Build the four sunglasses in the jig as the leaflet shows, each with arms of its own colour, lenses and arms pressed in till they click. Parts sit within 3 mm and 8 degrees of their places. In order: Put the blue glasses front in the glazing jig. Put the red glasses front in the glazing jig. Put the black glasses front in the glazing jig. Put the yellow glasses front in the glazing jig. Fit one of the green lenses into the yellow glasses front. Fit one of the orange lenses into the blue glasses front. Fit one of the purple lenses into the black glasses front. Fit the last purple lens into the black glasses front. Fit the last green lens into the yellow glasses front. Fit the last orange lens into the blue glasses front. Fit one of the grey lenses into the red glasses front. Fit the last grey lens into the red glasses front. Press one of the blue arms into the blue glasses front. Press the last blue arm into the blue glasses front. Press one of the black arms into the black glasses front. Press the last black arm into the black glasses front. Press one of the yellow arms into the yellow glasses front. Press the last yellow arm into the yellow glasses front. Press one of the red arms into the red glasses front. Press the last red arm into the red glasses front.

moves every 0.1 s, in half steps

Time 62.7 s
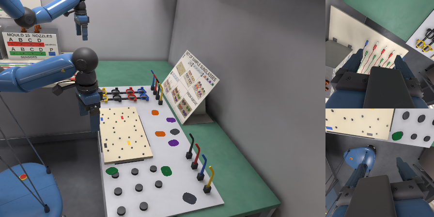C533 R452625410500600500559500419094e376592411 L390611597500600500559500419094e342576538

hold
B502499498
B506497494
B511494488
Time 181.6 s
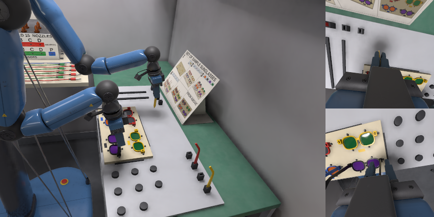C533 R479650416521598506528500404030e397622392 L512645503520598507530500405007e423611498

R555484506 L464500400
R574490497 L464500400499500501500
R586498478 L464500400
R591504457 L465498401
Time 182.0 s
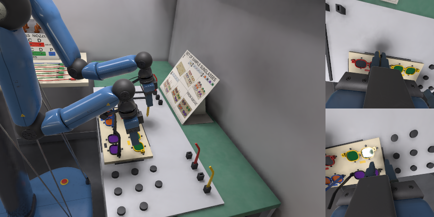C533 R495647415521598506528500404030e412623396 L503645478520598506530500405007e417613490

R591504448500498500500 L467496408
R593504447 L469498417499502501500
R593504447 L478500438
R593506447 L486500461
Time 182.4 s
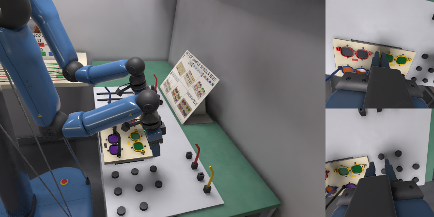C533 R516648403520598507529501404030e430621396 L497645460520598506529500404007e415614484

R594506448 L494500481
R593506447
R593504447
R591504448499498499500
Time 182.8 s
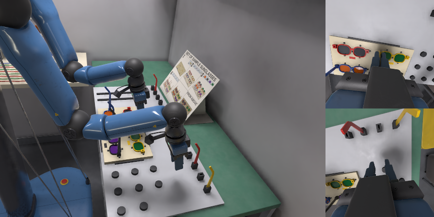C533 R536650391520598507529501404030e448615393 L496645458520598505529500404007e414614483

R585504451
R577504456
R558502468
R538502479
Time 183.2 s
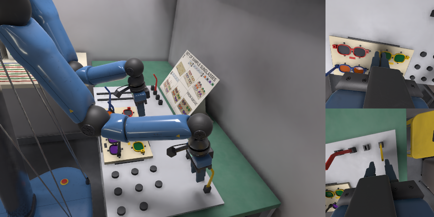C533 R553651382520598507530501405030e463606388 L496645458520598506529500404007e414614483

R517500492
R504500499
hold
R500500500499500501500
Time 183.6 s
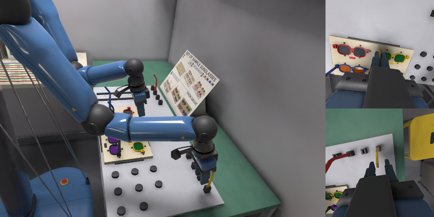C533 R555651381520598507530500405030e465604388 L496645458520598506529500404007e414614483

hold
R500498500500500500500
hold
hold
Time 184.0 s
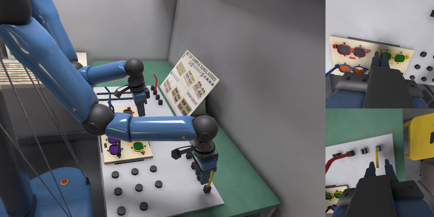C533 R555651380520598506530500405030e465604388 L496645458520598506529500404007e414614483

R499500501
hold
L497498500
hold
L497500500
hold
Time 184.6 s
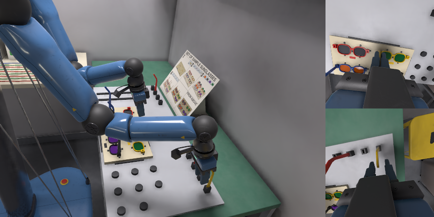C533 R555651381520598506530500405030e465604388 L495645458520598506529500404007e414614483

hold
R514504503 L492502497
R529510508 L485506492500500497500
R539512513 L488510492
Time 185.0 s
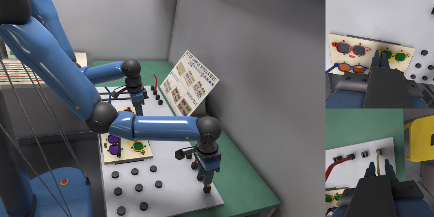C533 R559653382520598506530500405030e468602388 L493646457521598506529499404007e412615483

R542512513 L492510494
R535508508 L494510497
R522506507500500500470 L497510500
R510502505 L497512500
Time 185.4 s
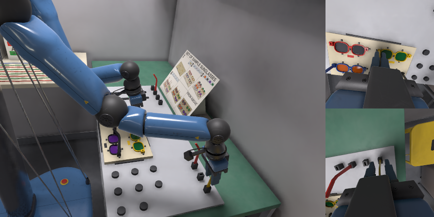C533 R566655384519598506530500405030e475595388 L493648456521598506529499404007e411615484

L499514499
R500498500 L500514500
L500512500
L499512501
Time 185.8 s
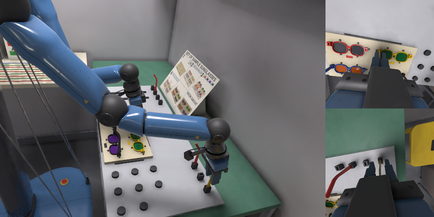C533 R566654384520598506530500405030e475595389 L492650456521598505529499404007e410615484

L499516501
hold
hold
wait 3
R503502500
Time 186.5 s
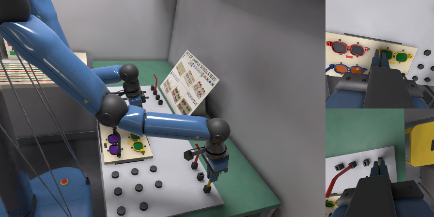C533 R566654384520598506530500405007e475595389 L492650456521598505529499404007e410616484

R506502500
hold
R504502499
hold
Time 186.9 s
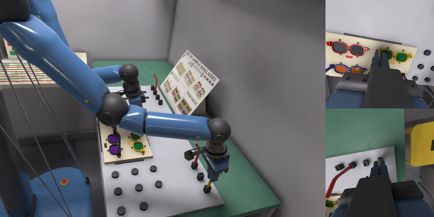C533 R566654384519598506530500405007e476594388 L492650456521598505529499404007e410616484

hold
R503480500 L501506501
R501460501 L501500501501500501523
R491460508 L500498503
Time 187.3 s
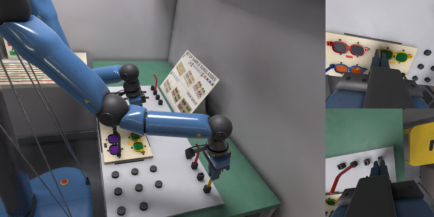C533 R566651384520598506530500405007e476595388 L492650456521598505529499404007e410616484

R477470516
R454482532
R432492547
R417498555
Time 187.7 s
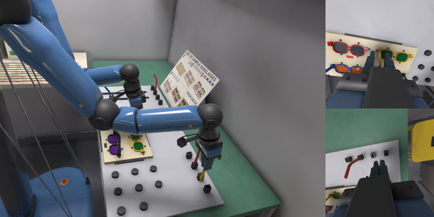C533 R557646390520598506530500405007e467603392 L492650456520598506529500404030e410616484

R412500558 L503498500
R412500558 L514490503
R413500559501502501500 L528482510
R411500560 L540484523
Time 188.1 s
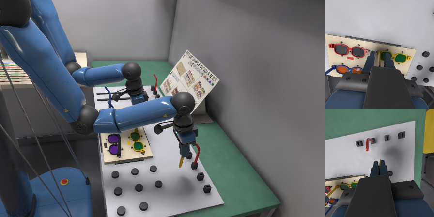C533 R538645403520598506530500404007e450613397 L495648457521598506529500404030e413614483

R411500560 L545490537
R411500560 L529496561
R411500560 L510500581
R417500558 L498504595
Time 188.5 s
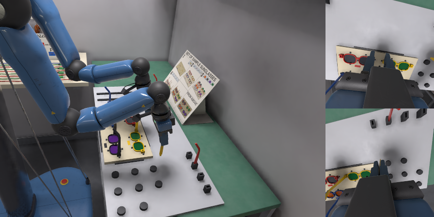C533 R521645414520598506529500404007e435619400 L502647468520598506529500404030e416613487

R426500550 L496504602
R445500538 L498504603
R465500524500502503500 L499504602
R484502512 L499506602
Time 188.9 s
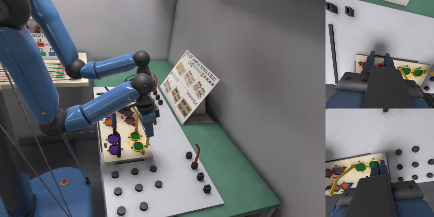C533 R506644425520598506529500404007e426621400 L501648493521598505529499404030e414615495

L499506602
R500500500 L499504602500498500500
L498504603
L498504603
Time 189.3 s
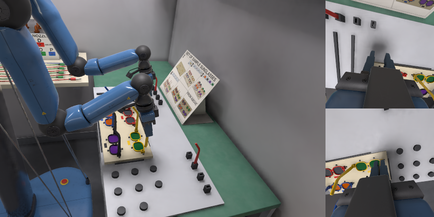C533 R506645425519598506528500404007e425621400 L501649515520598505530499404030e413615503

L499504602
L499504602503498500500
L498504600
L498504595501500501500
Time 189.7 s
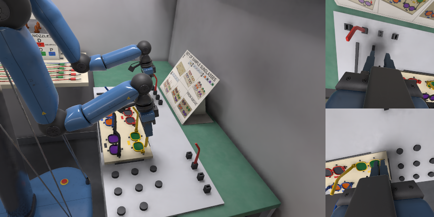C533 R506645425519598506528500404007e425621400 L501650538520598506530500405030e416614511

L498504583
L499500561
L499500540
L501500518
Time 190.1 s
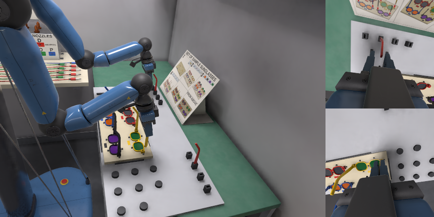C533 R506645425519598506528500404007e425621400 L501651552520598506530500405030e418611517

L498500504
hold
hold
hold
hold
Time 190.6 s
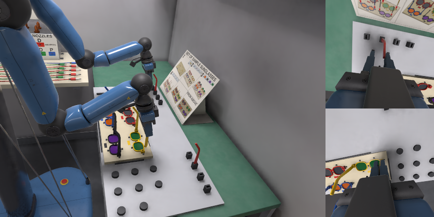C533 R506645425519598506528500404007e425621400 L501651553520598506530500405030e418611517

hold
hold
hold
R497498500
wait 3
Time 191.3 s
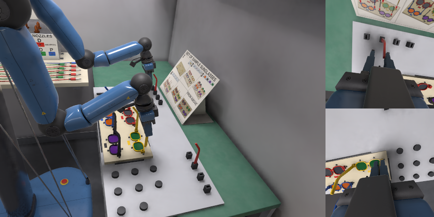C533 R505644425519598506528500404007e425621400 L501651553520598506530500405030e418611517

R493502495501498499500 L515504502
R486506491 L531508507
R486510491 L542510510
R490512493499498499500 L543512512
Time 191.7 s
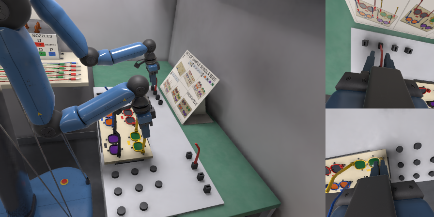C533 R503646423520598507530501404007e422622399 L508653554519598506530500405030e423608518

R496512496 L536510510
R499510499500500500500 L524506508500500500470
R500510500 L513502505
R499512501
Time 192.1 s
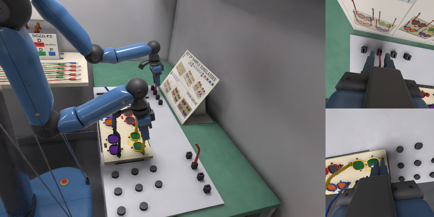C533 R503648423520598506530500405007e420622399 L512655556519598506530500405030e428604520

R497514500
R499512499 L499498499
R500512500
R500516500
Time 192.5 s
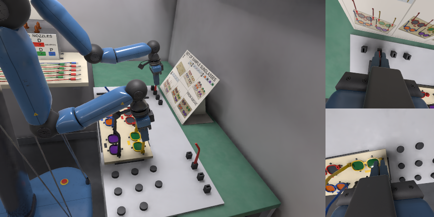C533 R503650423521598507530500405007e420622398 L512654556520598506530500405007e428604520

hold
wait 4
L504502502
hold
R500516500
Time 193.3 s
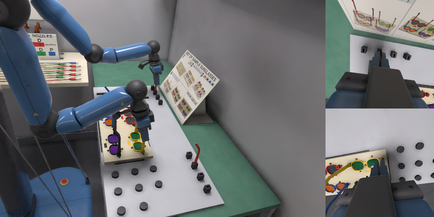C533 R503650423521598507530500405007e420622398 L512654556520598506530500405007e428604520

hold
hold
R500508500 L503480500
R500500500501500501523 L503460497
L496458487
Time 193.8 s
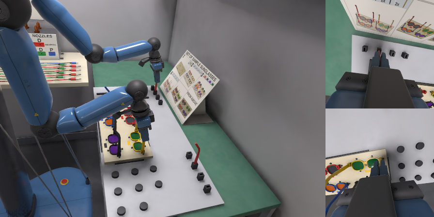C533 R503650423520598507530501405007e420622398 L512650556520598506530500405007e428604521

R500500500500500500500 L485468475
L471482451
L456494429
R499498499 L449498416
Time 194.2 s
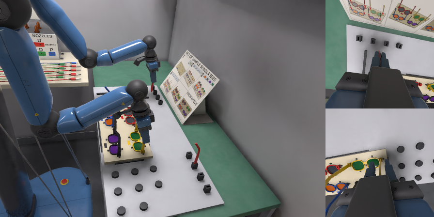C533 R503650423520598507530500405030e420622398 L505645543520598507530500405007e423609515

R501496499 L447500410
R514490503 L445500409
R531484510 L445500409
R553484508 L447500410
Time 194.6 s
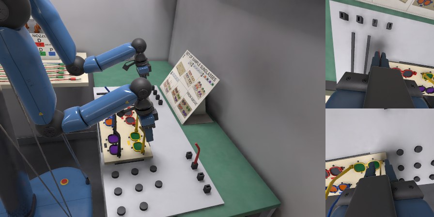C533 R507648424520598507530501405030e423622399 L493645523520598507530500405007e410616506

R572492501 L447500410
R583500483 L451500415
R586508464 L456500423
R588510454 L467500444
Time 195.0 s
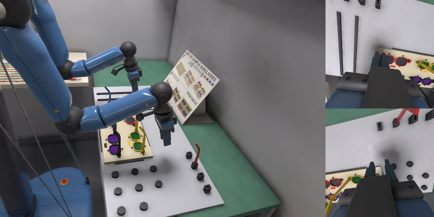C533 R526648419519598507530501405030e438618401 L483645506520598507530500405007e399620500

R588510451 L476500462
R584510455 L488500481
R574508462499500499500
R556506472
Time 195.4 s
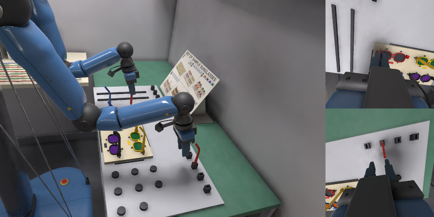C533 R543650410519598507530501405030e453612400 L481645503519598506530500405007e397621498

R535504481
R516502491
hold
hold
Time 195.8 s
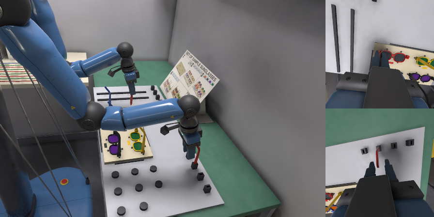C533 R546651408520598507530500405030e457610399 L481645503519598506530500405007e397621498

hold
hold
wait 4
L499498499
hold
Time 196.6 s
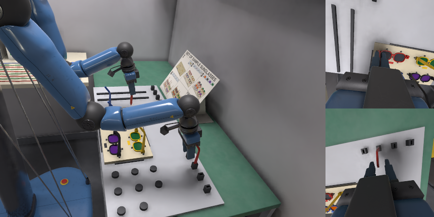C533 R546651408520598506530500405030e457610399 L481645503519598506530500405007e397621498

hold
R514504503 L492504497
R530508505 L486508494499500499500
R539510510 L488510492
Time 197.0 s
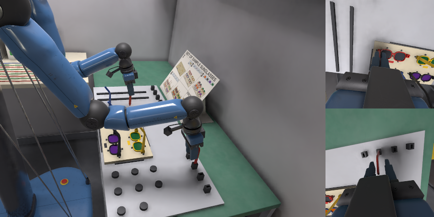C533 R551652409520598506530500405030e459608399 L479646502520598506530499405007e395621498

R542512513 L492510494
R538510511 L497510497
R525506507500500500470 L499510499
R511502503 L499512499
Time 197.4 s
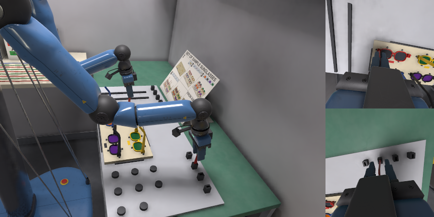C533 R558655411519598506530500405030e466603400 L478648501520598506530499405007e393622498

L499514499
L499514501
L499512501
L500514500
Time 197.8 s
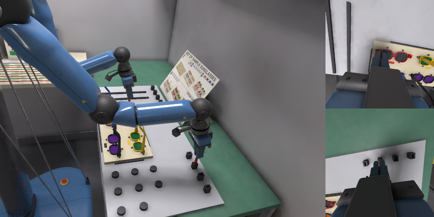C533 R557654411520598507530500405007e467603401 L478650501521598506530499405007e392622498

L500516500
L500516500
L499516501
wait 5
R504502502
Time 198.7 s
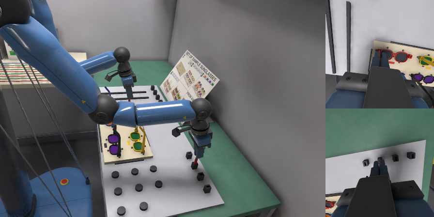C533 R557654411520598507530500405007e467603400 L478650501521598506530499405007e392622498

R506502503
hold
hold
R503478500 L500508500
